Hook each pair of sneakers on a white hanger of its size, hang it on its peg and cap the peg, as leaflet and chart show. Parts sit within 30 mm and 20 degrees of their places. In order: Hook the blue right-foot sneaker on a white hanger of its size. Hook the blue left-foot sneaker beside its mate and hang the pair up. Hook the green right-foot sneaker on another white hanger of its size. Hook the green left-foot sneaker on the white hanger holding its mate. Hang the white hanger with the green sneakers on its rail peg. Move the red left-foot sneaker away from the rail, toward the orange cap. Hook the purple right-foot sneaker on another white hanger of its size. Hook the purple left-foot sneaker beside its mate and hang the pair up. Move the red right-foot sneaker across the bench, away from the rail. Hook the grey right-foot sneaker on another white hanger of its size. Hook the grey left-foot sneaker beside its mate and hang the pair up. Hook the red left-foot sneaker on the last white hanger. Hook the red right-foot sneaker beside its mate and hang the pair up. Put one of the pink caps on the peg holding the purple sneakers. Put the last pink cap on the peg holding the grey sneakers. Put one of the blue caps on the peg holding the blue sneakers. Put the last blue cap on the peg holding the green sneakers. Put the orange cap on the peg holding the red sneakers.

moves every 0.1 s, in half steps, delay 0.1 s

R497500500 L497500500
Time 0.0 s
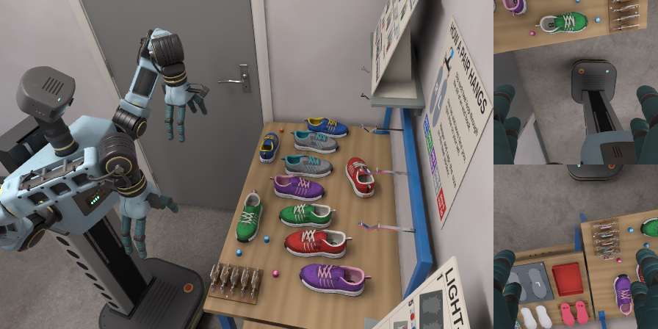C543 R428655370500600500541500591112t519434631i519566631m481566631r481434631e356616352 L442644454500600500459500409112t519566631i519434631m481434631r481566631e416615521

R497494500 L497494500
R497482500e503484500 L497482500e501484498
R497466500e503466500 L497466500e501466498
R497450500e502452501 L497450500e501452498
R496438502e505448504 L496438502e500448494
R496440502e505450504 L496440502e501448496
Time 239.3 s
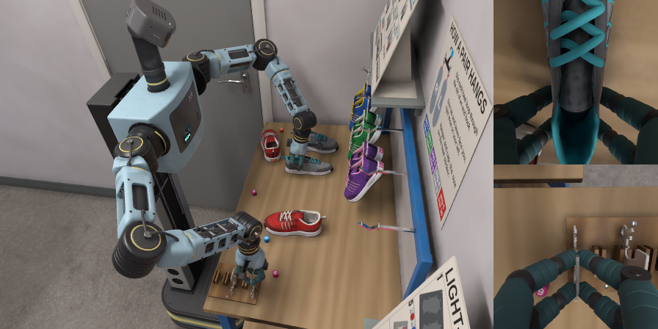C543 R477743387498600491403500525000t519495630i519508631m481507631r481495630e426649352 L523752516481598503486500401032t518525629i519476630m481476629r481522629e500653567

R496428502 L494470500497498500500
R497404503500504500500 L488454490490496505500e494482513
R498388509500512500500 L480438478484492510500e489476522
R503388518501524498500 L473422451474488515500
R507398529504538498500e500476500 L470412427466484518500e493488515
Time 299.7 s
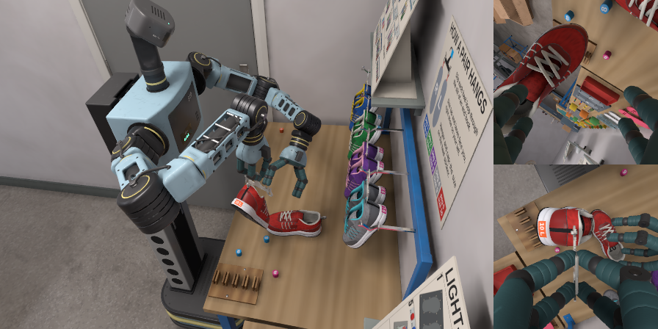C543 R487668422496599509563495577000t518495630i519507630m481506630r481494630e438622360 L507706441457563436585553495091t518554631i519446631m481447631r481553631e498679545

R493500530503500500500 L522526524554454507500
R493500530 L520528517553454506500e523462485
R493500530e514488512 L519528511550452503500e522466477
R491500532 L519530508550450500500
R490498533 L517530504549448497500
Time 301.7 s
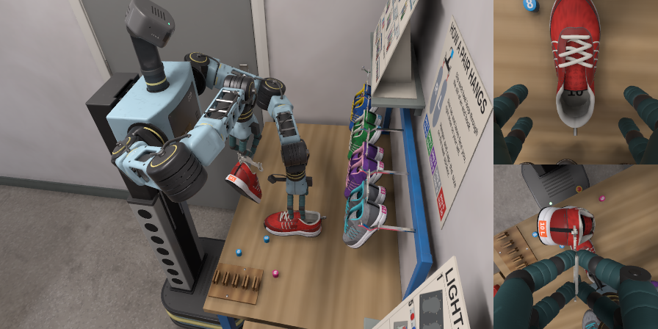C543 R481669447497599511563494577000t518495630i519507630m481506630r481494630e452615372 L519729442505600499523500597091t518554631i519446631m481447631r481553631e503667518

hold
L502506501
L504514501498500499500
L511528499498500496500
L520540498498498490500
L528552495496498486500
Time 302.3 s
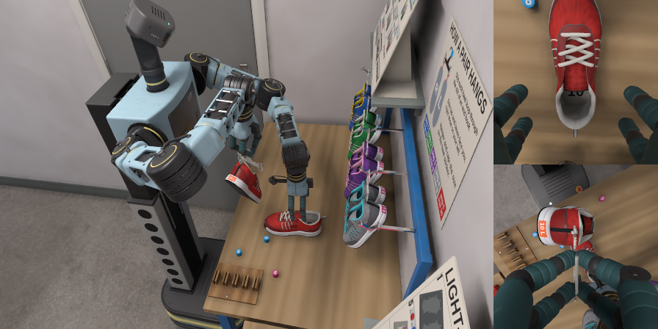C543 R481669447497599511563494577000t518495630i519507630m481506630r481494630e452615372 L520731442506600498523500597091t518554631i519446631m481447631r481553631e503668518

L531560495496498483500
L526562494496500483500
L520562496496500486500
L513552498
L506544500t500494500i500504500m500505500r500496500
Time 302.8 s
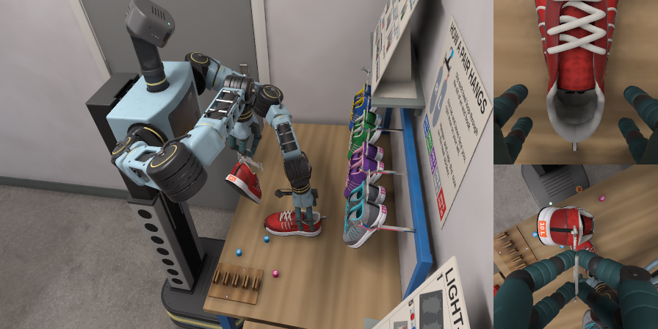C543 R481669447497599511563494577000t518495630i519507630m481506630r481494630e452615372 L527744440516599496522500597091t518554631i519446631m481447631r481553631e500673515

L504530501498500496500
L502520501t500494500i500504500r500496500
Lt500496500i500504500m500505500r500496500
Li500504500r500496500
Lt500497500
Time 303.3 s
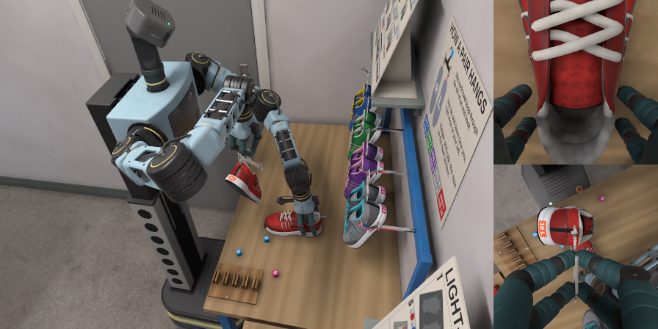C543 R481669447497599511563494577000t518495630i519507630m481506630r481494630e452615372 L528751440519598496522500598080t518547631i519450631m481452631r481549631e498675513

Lt500490500i500514500m500514500r500486500
Lt500489500i500509500m500510500r500491500
Lt500488500i500511500m500512500r500489500
Lt500501500i500499500m500503500r500488500
Lm500499500r500488500
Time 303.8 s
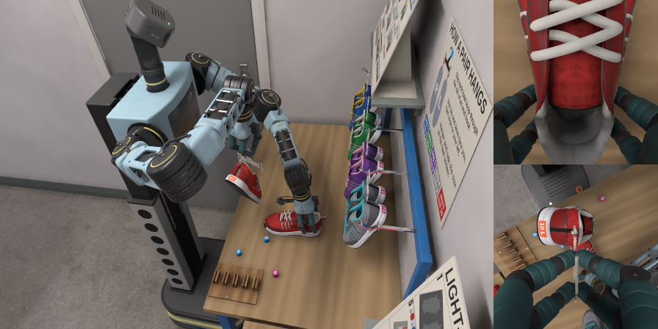C543 R481669447497599511563494577000t518495630i519507630m481506630r481494630e452615372 L528751440519598495522500597061t518538631i519460631m481462631r481538631e498675513

Lt500495499i500507499m500507499r500494499
Lt500482497i500526495m500526495r500477494
Lt500472493i500542487m500542486r500463485
Lt500470492i500545484m500545483r500458481
hold
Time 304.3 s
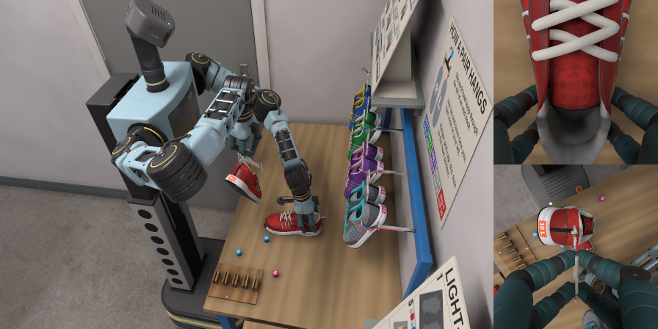C543 R481669447497599511563494577000t518495630i519507630m481506630r481494630e452615372 L528751440519598495522500597053t518534630i519464631m481466631r481530631e498675513

Lt500475492i500538485
Li500535486m500536484r500465484
Lt501480494
hold
hold
R499498504 L497492503e506490500
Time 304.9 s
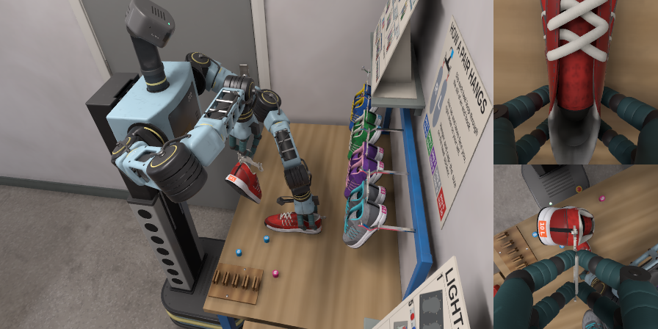C543 R481669447497599511563494577000t518495630i519507630m481506630r481494630e452615372 L528751440519598495522500597035t518525629i519474630m481474630r481522629e498675513

R499498510i500460462m500466474e504492508 L497484503
R503496518 L497468503496494502500
R506496526 L495456503492488506500
R510496535 L495440506484478513500
R510498540 L494430508479470519500
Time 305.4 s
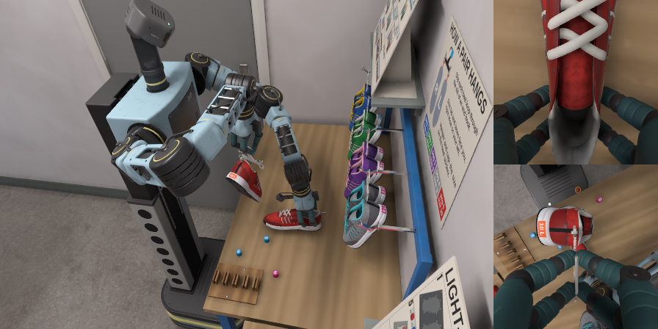C543 R483669450497599511563494577000t518495630i519507630m481506630r481494630e453614374 L528746440517598493518504598035t519525629i519474630m481474630r481522629e500673515

R510498540 L495422512474462528500
R509498539 L493420515472454534500
R509498536 L493418518472448539500
R507498532 L493418520472444545500
R507498529 L493420523475442547500
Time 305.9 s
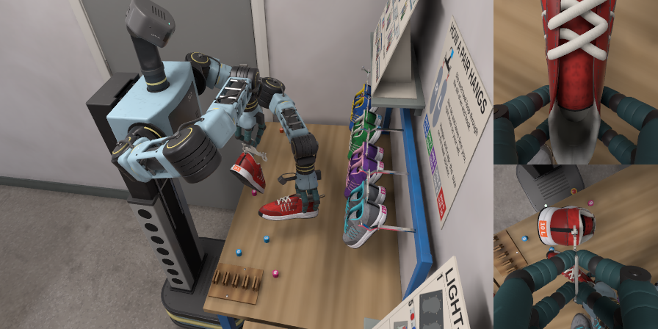C543 R485669459497599510563494577000t518495630i519507630m481506630r481494630e459612381 L526728442500597476481524595035t519525629i519474630m481475630r481522629e503672527

R506498526 L495422525477442552500
R505500525 L493426523480444554500e499500544
R503500524e510494522 L495428525483444554500e498498540
R503500521 L494430526486446556500e496500539
R502498520 L492432528489446559500
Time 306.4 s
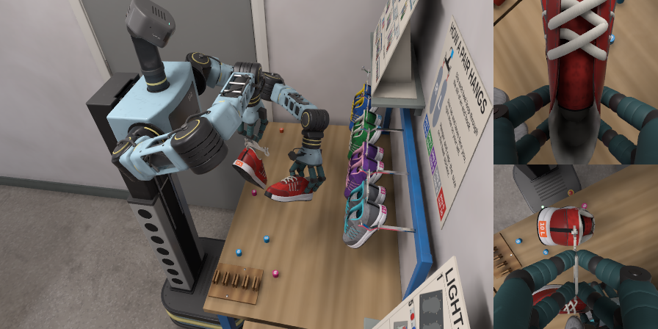C543 R487669465497599510563494577000t518495630i519507630m481506630r481494630e462612387 L525711447479587456434520572035t519525629i519474630m481475630r481522629e503672539

R501498517 L491436526491448560500m500533486r500469486
R500498518 L492436525492450562500
R501498517 L491438526494452563500
R503498518 L491440526495454564500
R500498518 L489442528497454566500
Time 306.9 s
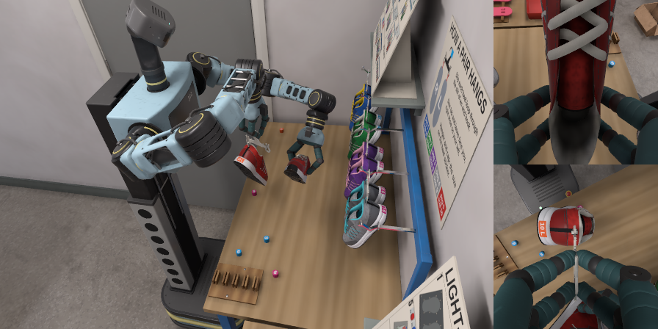C543 R488669469497599510563494577000t518495630i519507630m481506630r481494630e464611391 L523697453462570439409485539035t519525629i519474630m481475630r481522629e501673547

R500498518 L489442528496456567500
R500498518 L488442527497460568500
R502498520 L487444528497462568500e483506538
R500500521 L485448527499464570500e480506538
R500500521 L484450528497468571500e476508540
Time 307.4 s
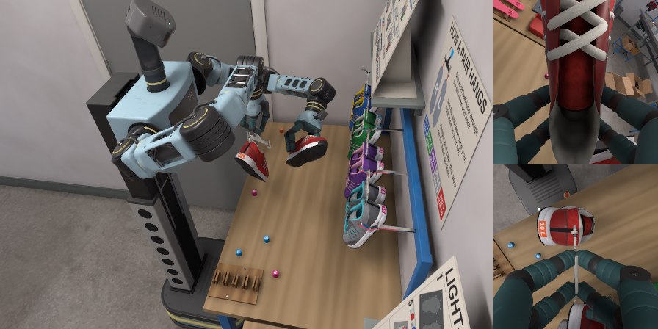C543 R489669473497599510563494577000t518495630i519507630m481506630r481494630e466611395 L521683459454546424421439510035t519525629i519474630m481475630r481522629e497675556

R501498524 L482452527496472573500e473512538
R501498524 L481458526496474573500e472512539
R501498527501500498500 L479466524497478568500
R501500527 L478474520497484563500
R502498525 L477484517496490554500
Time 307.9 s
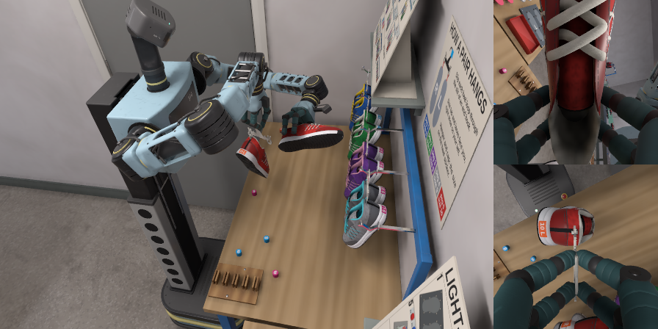C543 R490669479497599510563494577000t518495630i519507630m481506630r481494630e468611400 L517674465454519413464407498035t519525629i519474630m481475630r481522629e491677566

R502500525 L477492512495492546500
R502500525 L478500507496494539500
R502500523e505496525 L479508503497496531500
R500498518 L483510501497498521500
R500498513 L487510500498500512500
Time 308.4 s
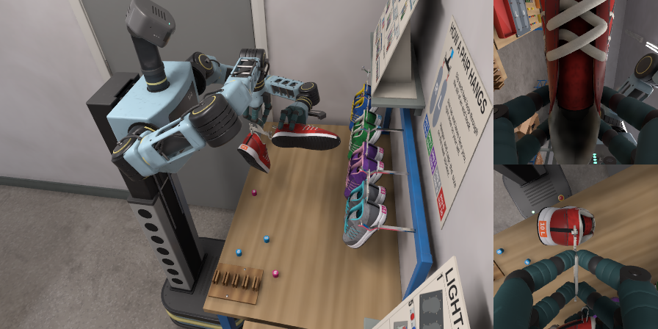C543 R491669485497599510563494577000t518495630i519507630m481506630r481494630e470611406 L513673467456502410497400499035t519525629i519474630m481475630r481522629e485680571

L490506499
hold
hold
hold
hold
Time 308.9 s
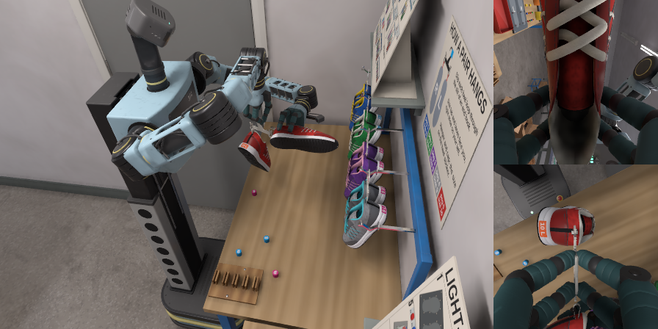C543 R492669487497599511563493577000t518495630i519507630m481506630r481494630e470611408 L512674467455500410500400500035t519525629i519474630m481475630r481522629e483681572

hold
R495498496 L495498496
R495498493 L495498493
hold
hold
hold
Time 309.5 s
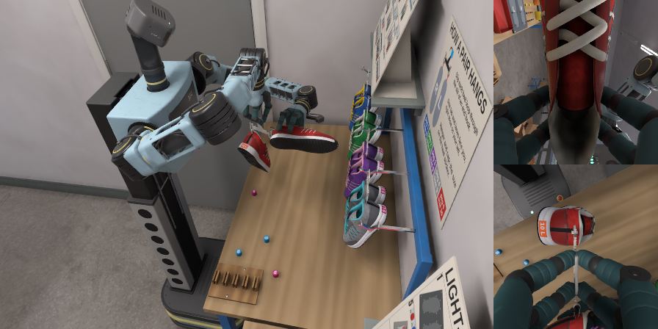C543 R491669486498599511563493577000t518495630i519507630m481506630r481494630e470610407 L512674467455500411500400500035t519525629i519474630m481475630r481522629e484681571

hold
hold
L496500499
L494502498501502498500
L491504498503502497500
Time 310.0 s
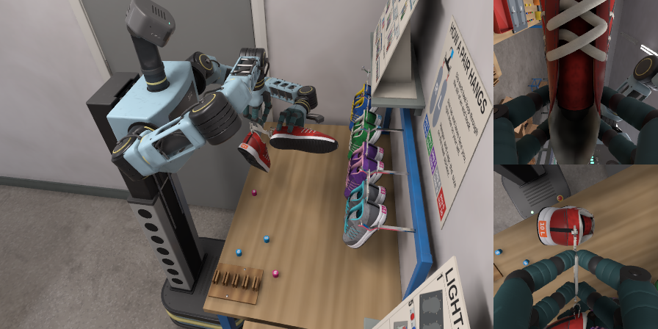C543 R491669486498599511563493577000t518495630i519507630m481506630r481494630e470610407 L512674467455500411500400500035t519525629i519474630m481475630r481522629e484681571

L491504498
L493504499503500497500
hold
L496502499
Lt500482494i501531486m501532486r501470487
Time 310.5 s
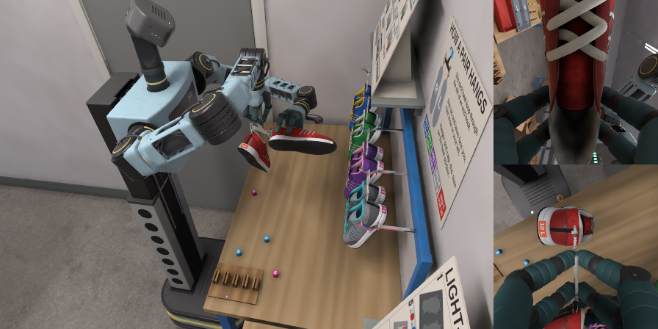C543 R491669486498599511563493577000t518495630i519507630m481506630r481494630e470610407 L511675467455502411498400498035t519525629i519474630m481475630r481522629e484681572

hold
L497498497
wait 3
L498500499
L498502499
L498504499
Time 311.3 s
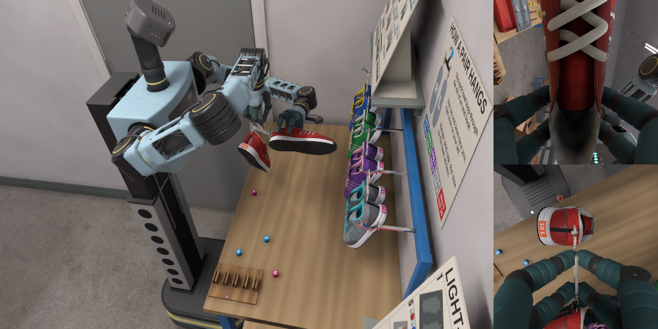C543 R491669486498599511563493577000t518495630i519507630m481506630r481494630e470610407 L511676467455502411498400498035t518525629i519474630m481475630r481523630e484681572

L496506499
L496506499
L496506499
L496504499
hold
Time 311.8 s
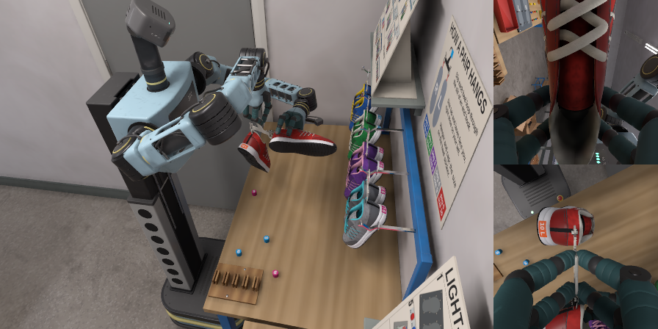C543 R491669486498599511563493577000t518495630i519507630m481506630r481494630e470610407 L511677467455502411498400498035t518525629i519474630m481475630r481523630e483681571

hold
hold
L497504500
L497510500501502498500
L497514500
L498516499
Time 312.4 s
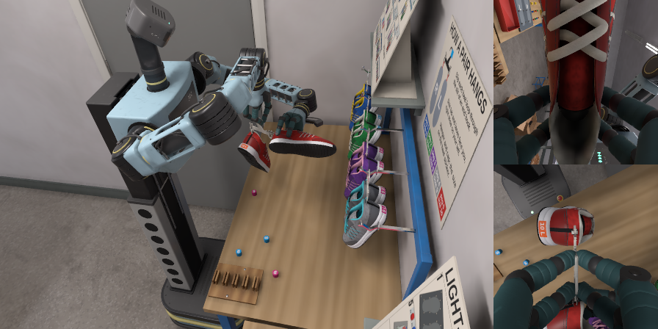C543 R491669486498599511563493577000t518495630i519507630m481506630r481494630e470611407 L511679467454503411498400498035t518525629i519474630m481475630r481523630e483682571

L498516499500500500500
Rt500525484m500466475 L497516497502500501500
L497518497506498508500
L497522497513498516500
L497526500525498529500
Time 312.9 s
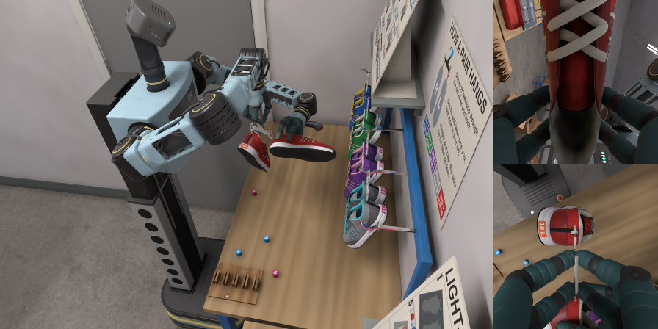C543 R491669486498599511563493577000t518495630i519507630m481507630r481494630e470610407 L511683467454503411502400495035t518525629i519474630m481475630r481523630e483683571

L495530503536498541500
L492534506545498552500
L487536510550498558500
L481536513552498562500
L479534516553498561500
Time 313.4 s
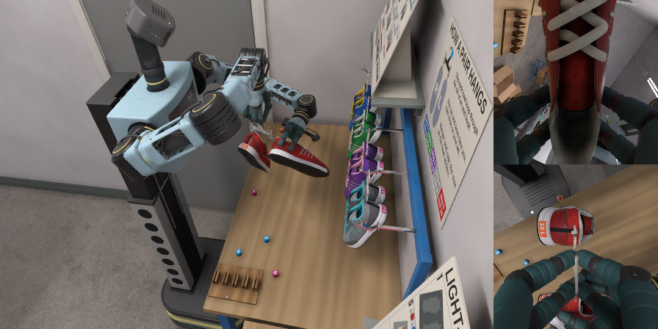C543 R491669486498599511563493577000t518495630i519507630m481507630r481494630e470610407 L510691468452514413537414466035t518525629i519474630m481475630r481523630e484680572

L477530517552498560500i501531486m501532485r501470487
L475526521550498558500
L473520519547498556500
L473516519545498552500e508478509
L474510518539498546500
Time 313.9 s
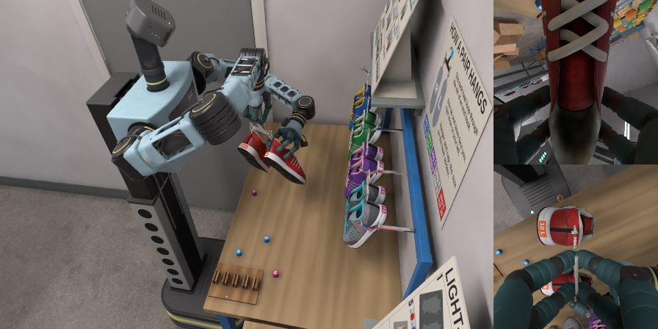C543 R491669486498599511563493577000t518495630i519507630m481507630r481494630e470610407 L505698473445523420569458441035t518525629i519474630m481475630r481523630e485675575

L476508516536498541500
L480504514528498532500
L484502510522500524500t500486496i501524491m501525491r501477492e506486502
L490500505513500516500t500495499i500509498m500509498r500492498e508486499
Lt500501500i500499500m500499500r500501500e507492498
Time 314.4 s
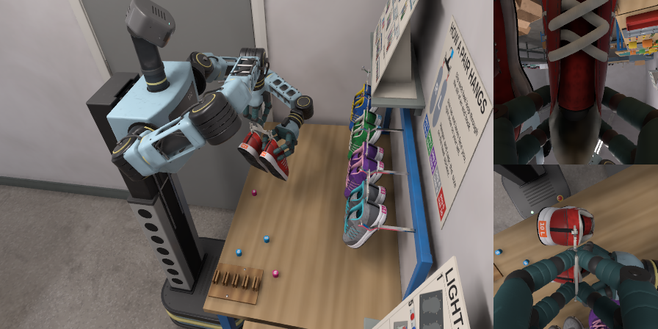C543 R491669486498599511563493577000t518495630i519507630m481507630r481494630e470611407 L500699477440525424577493436035t518526629i519474630m481475630r481523630e486671577

Lt500502500i500497500m500497500r500503500
Lt500504500i500496500m500496500r500504500
L496498499t500515501i500486500m500485500r500518500
Lt500518501i500483500m500483500r500519500
Lt500511501i500487501m500488501r500513501
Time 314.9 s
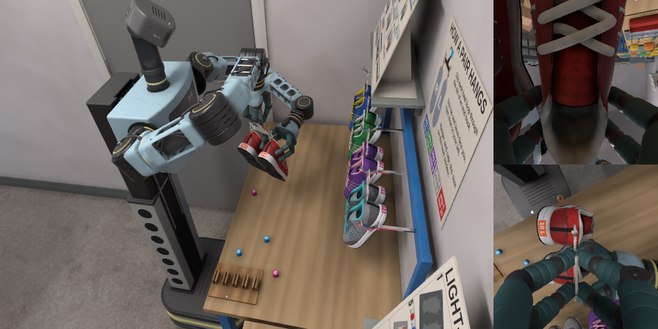C543 R491669486497599511563493577000t518495630i519507630m481507630r481494630e470611407 L500699477439525425577496436057t518537630i519464630m481464630r481535631e487670577

Lt500502500i500496500m500495500
hold
Li500502500m500501500
hold
hold
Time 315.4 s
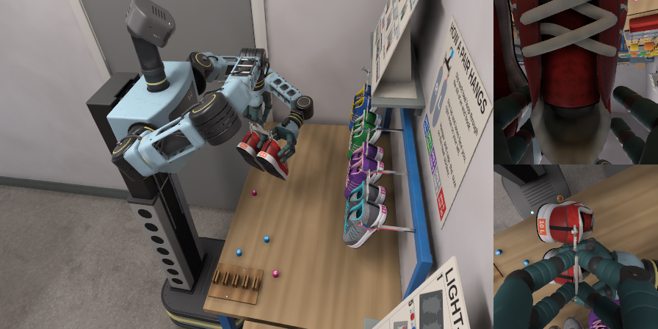C543 R491669486497599511563493577000t518495630i519507630m481506630r481494630e470611407 L500699477439525425577496436070t518543630i519457631m481457631r481544631e487670577

hold
L500498503
L505496510
L514492520
L524486531
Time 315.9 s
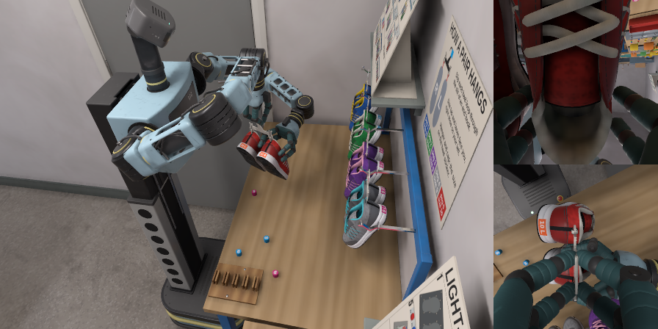C543 R491669486497599511563493577000t518495630i519507630m481506630r481494630e470611407 L501699478439525425577496436070t518543630i519457631m481457631r481544631e486670577

R497498497 L535482545
R499498489500498500500 L541480553
R504498464498490499500 L541482553
R512498437498480496500 L535482545
R514494412497472495500 L522488529
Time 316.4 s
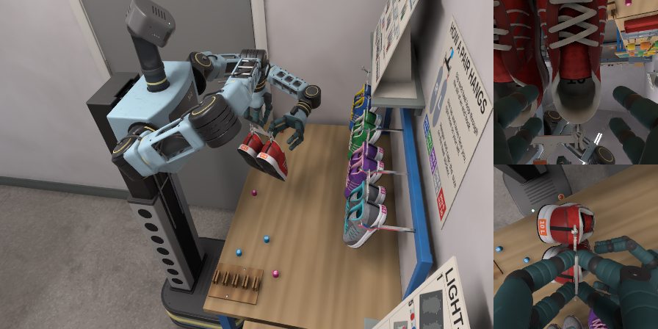C543 R492670483497599510560493579000t518495630i519507630m481506630r481494630e469611405 L510696489439525425577495436070t518543630i519457631m481457631r481544631e486667579

R513490401495466493500e477506428 L510492513
R509486400495462493500e473506427
R508484401495458493500e470508430 L497498500
R508484401494456492500e468512433
R508484401492454494500e465514436
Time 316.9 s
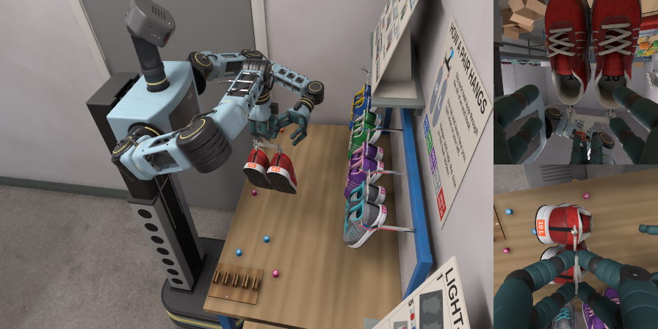C543 R495668461500600508536492593000t518495630i519507630m481506630r481494630e464613389 L512694492439525425577495436070t518543630i519457631m481457631r481544631e486666579

R508484401492454494500e462514439
R508484401492454494500
R510484401491452492500
R512484403491450492500
R513486404490450494500
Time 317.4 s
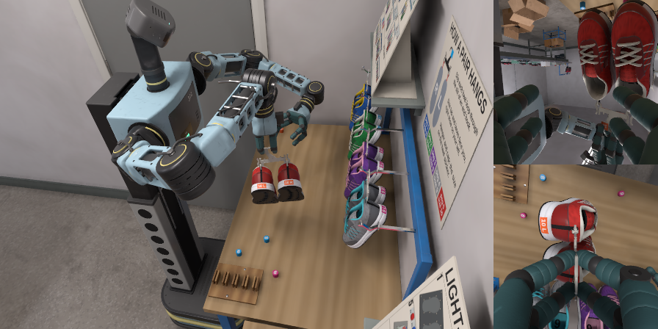C543 R498665439504600504500496600000t518495630i519507630m481506630r481494630e455617374 L512694492439525425577495436070t518543630i519457631m481457631r481544631e486666579

R515488405490450494500
R518488408488450495500e465512467
R521490410487450494500e466510472
R524490413487450494500e473510477
R527492413487450494500e476514479
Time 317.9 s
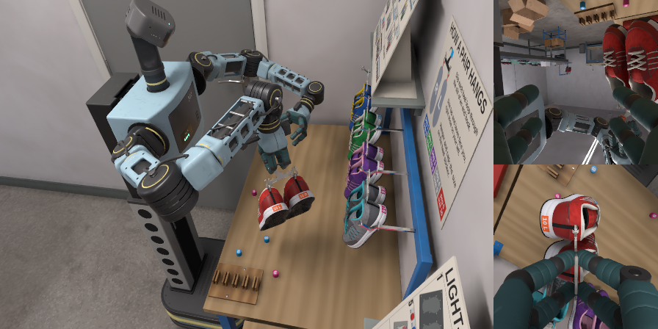C543 R503663418508600499461504592000t518495630i519507630m481506630r481494630e447621365 L512694492439525425577496436070t518543630i519457631m481457631r481544631e486666579

R530494415488450495500e480514483
R534498416487450497500m500467476r500532477e485512487
R537500419485450496500
R540502421485450496500
R545504425485450496500
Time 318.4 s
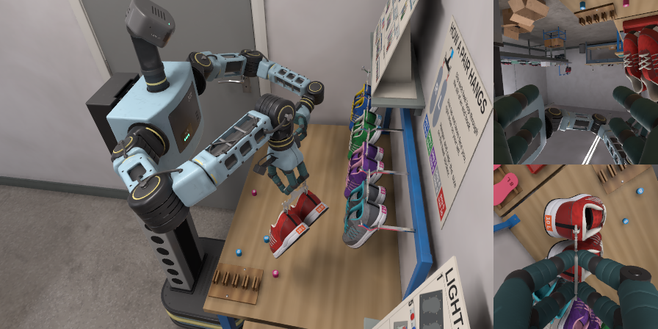C543 R510663399512599494430512570000t518495630i519507630m481506630r481494630e442624361 L512694492439525425577496436070t518543630i519457631m481457631r481544631e486666579

R547504429484452497500
R550506438486456498500
R550508448486460498500
R548510459488464498500
R544510467488470498500
